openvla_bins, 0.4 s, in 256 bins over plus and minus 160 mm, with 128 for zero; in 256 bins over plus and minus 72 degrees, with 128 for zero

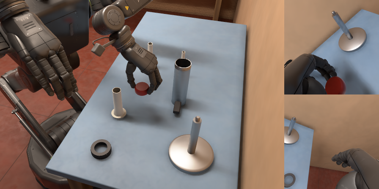R -186 -39 569, 1 73 69, 75 45 -48, 96, tips 15 -12 123, 21 106 124, 4 106 125, -13 107 122, -28 104 102. L 2 -23 823, 1 73 68, -93 -24 27, 39, tips 15 -17 124, 24 -71 126, 7 -71 125, -10 -43 56, -22 -41 51. Base. Camera 663, -1 -73 -68

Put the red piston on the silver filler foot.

127 128 128 128 128 128 255 128 128 128 128 128 128 128 128 128 128 128 128 128 128 128 127 128 128 128 128 128 65 128 128 128 128 128 128 128 128 128 128 128 128 128 128 128 165 128 122
